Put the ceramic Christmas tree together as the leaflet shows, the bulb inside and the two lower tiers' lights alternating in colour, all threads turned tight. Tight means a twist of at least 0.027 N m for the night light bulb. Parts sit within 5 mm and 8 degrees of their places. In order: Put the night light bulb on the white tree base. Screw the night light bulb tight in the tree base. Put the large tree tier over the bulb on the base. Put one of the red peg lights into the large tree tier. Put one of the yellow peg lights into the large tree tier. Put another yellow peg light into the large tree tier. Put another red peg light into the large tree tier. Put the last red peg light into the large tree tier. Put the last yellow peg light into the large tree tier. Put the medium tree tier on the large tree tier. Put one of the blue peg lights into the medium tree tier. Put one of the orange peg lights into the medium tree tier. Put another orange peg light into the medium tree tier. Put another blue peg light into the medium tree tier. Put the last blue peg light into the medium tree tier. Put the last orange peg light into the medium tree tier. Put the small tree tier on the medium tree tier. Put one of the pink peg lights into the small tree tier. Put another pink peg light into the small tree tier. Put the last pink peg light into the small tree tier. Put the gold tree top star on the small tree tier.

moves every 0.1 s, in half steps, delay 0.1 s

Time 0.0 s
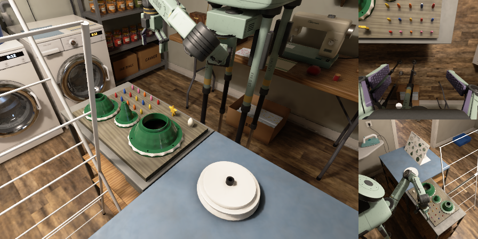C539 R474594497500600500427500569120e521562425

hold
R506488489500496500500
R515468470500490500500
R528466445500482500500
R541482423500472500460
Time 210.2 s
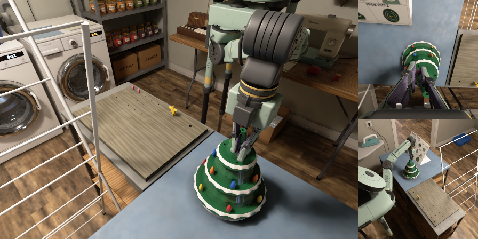C539 R537589335500600501424499565011e580558408

hold
hold
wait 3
R502514502
R502528502
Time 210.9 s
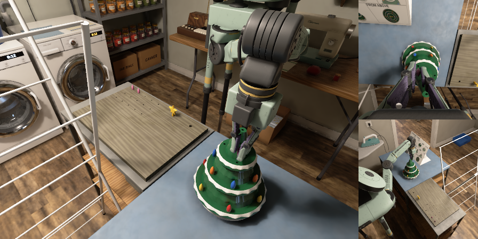C539 R537589335500600500424499565011e580558408

R502532500
R500524500
R500512500
R500504500
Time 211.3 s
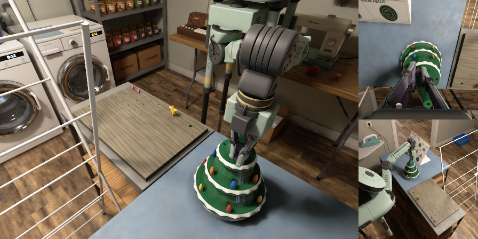C539 R537595335500600500424499565011e583561408

hold
hold
R500508500
R500514500
R500514500
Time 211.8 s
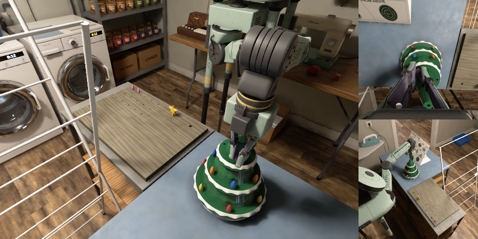C539 R537596335500600500424499565011e583562408

hold
hold
R500500500500500500510
R500500500500500500506
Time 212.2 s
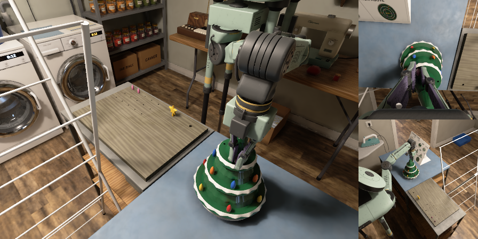C539 R537597335500600500424499565011e584562408

hold
hold
hold
hold
R500476500
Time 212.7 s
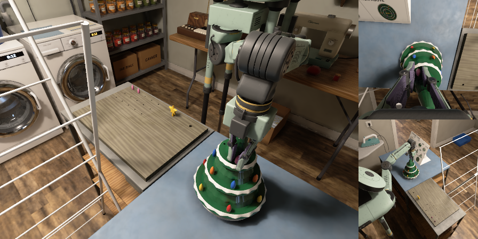C539 R537597335500600500424499565017e584562408

R495452503e481470504
R474432517498504500500
R452434533500508498507
R430448550500512498500
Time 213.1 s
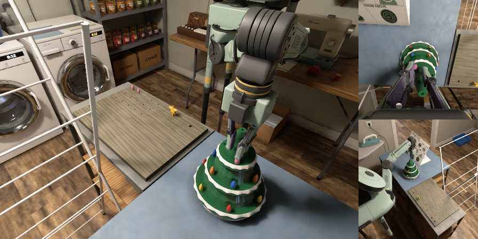C539 R534587337500600500425500566017e581558409

R415466562500514500500e482478506
R411482573500516500500e490482508
R412494577500518500500e491488504
R413502580502520500500e493494503
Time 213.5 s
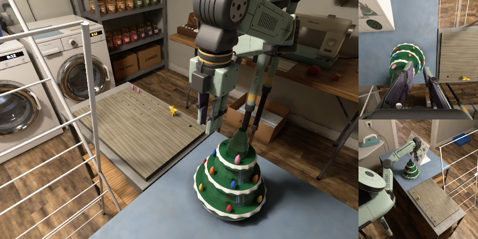C539 R518581351501600500432501574024e577553410

R416508584502520500500e490496498
R422512586502522500500e490498498
R422516588502524502500e486500497
R423520590502524502500e483502494
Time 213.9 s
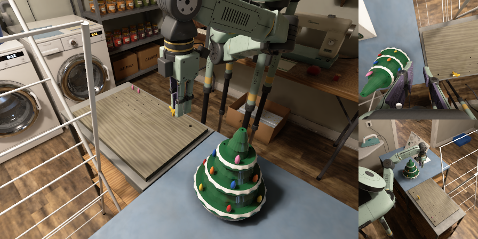C539 R501583368501600500444501583024e575552410

R429522591502524500500e479504493
R431524594502526500500e475504493
R435526594502526500500e473504492
R436528597502526500500e469504491
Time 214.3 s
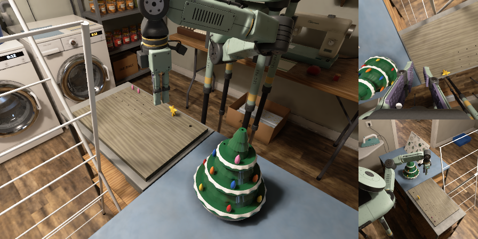C539 R487587387501600500460500592024e571552409

R443528596502526500500e467504491
R445530597502526502500e463506492
R446532601502526502500e459506493
R450534600500526500500e453512490
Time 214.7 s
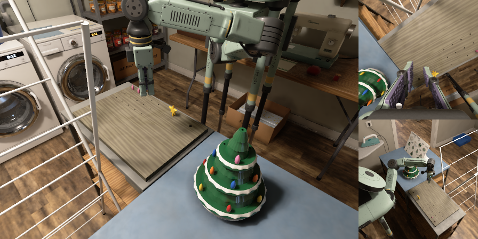C539 R475593407500600500478500598024e564552407

R454536601500526500500e443532482
R458538601502524500500e439538481
R460540600502524500500e439524491
R461540604502524500500e439510499
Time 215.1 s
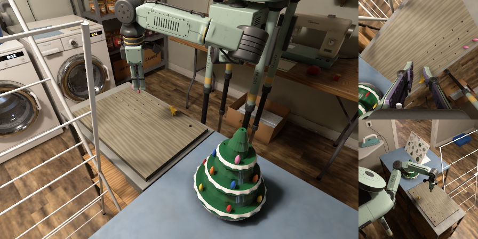C539 R466601428501600500495500600024e553557405

R465544605502522500500e438506503
R470546602502520500500
R474546603500520500500
R478550604500518500500e425528506
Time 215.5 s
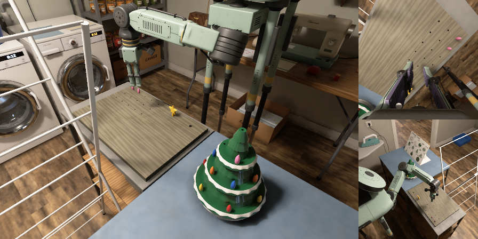C539 R459610450501600500511500599024e539559406

R480554602502516502500e419544507
R483560597502514502500
R488564594502512500500
R493562570500508500500
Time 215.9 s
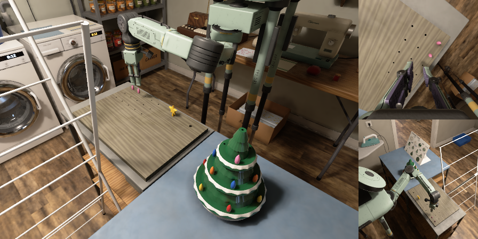C539 R456622471500600500523500597024e523565408

R497556544
R500536520
hold
R500500500
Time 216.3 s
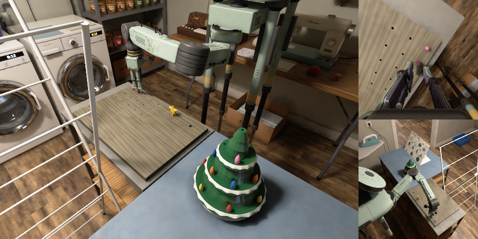C539 R455631479500600499525500597024e513569411

hold
hold
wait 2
R500514500
R500528500
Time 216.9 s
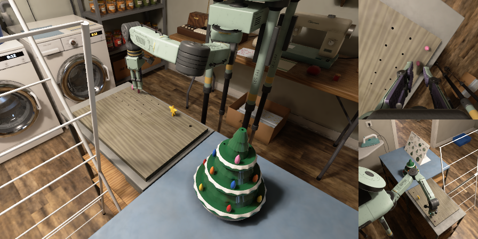C539 R455631479500600500525500597024e514570411

R500532500e498510498
R500526500e500506498
R500514500
R500506500500500500482
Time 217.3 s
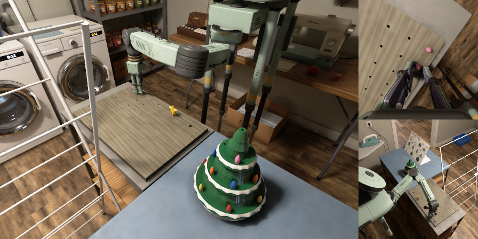C539 R455637479500600500525500597024e513572410

R500502500
hold
R500502500
hold
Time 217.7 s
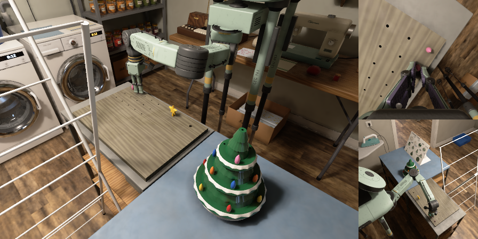C539 R455638479500600500525500597011e513572410

hold
R502478498
R505452495
R523432480500496500500
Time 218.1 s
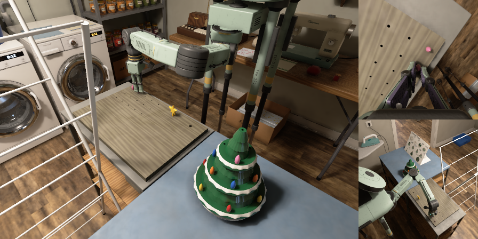C539 R455635479500600500525500597011e513572410

R542428464500492500500e563468481
R561430446500488500500e589468474
R571438437500486498500e602478473
R576444430500484498500e612486475
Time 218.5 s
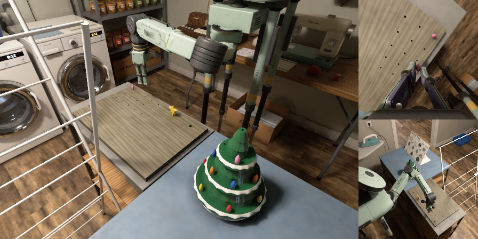C539 R465621471499600500519500598011e525566407

R575450426500482498500e612494481
R576452422500480498500e615498488
R576454420500478498500e616504494
R574458420500476498500e612506502
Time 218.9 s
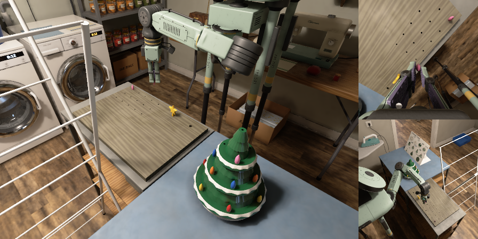C539 R480610455499600500505500600011e549564402

R572462419498476498500e605508508
R573462415498476498500e614492522
R573462415500476498500e613478536
R574462412500472498500e606484539
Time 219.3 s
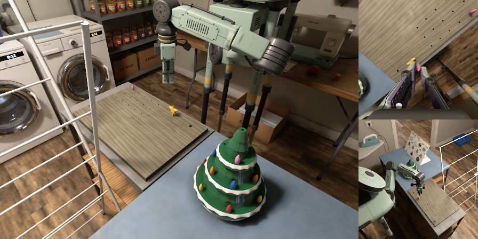C539 R495602438499600500489500599011e572565403

R572466411500472498500e591498536
R568470410498474498500e585484545
R569468408498474500500e575480549
R566468410498474500500e559490539
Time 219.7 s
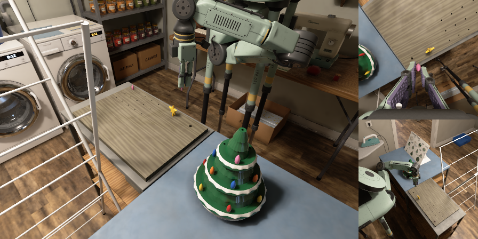C539 R509595420500600501470499595011e593563412

R567472406498474500500e551486540
R563476407498476498500e542472544
R563476405498476498500e528478533
R564476403498476500500e519494518
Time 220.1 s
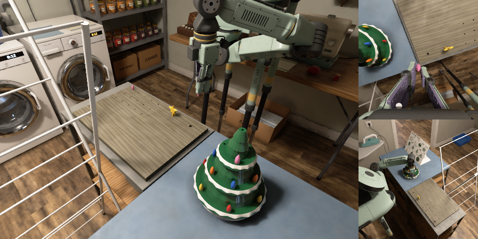C539 R523589401500600501453499588011e604559420

R562480403498476500500e510500508
R561482398498478500500e503500503
R558484400498480500500e495498497
R557488398498482500500e488498491
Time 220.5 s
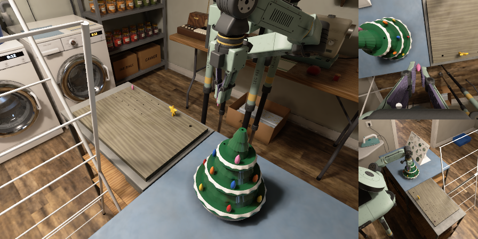C539 R535584380499600501440499580011e607558423

R554494399498482498500e481500486
R553502397498484498500e474502478
R546512399498488500500e472506476
R536528416496492499500
